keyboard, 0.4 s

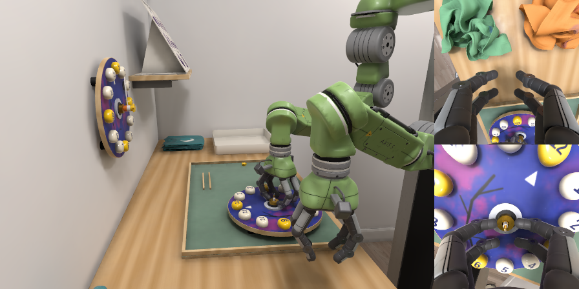R 171 418 781, 0 100 0, -59 0 81, 24, tips 18 -20 131, 18 20 131, -18 20 130, -18 -19 131. L 185 340 457, 0 100 0, -99 0 12, 29, tips 19 23 147, 18 -23 146, -18 -23 146, -18 22 146. Base. Camera 463, -1 29 96, 100 2 0

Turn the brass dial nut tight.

R> d1 s2 e8 x15 thumb 0 -1 -1 index 0 -3 -2 middle 0 -3 -1 ring 0 3 -2 L> x1
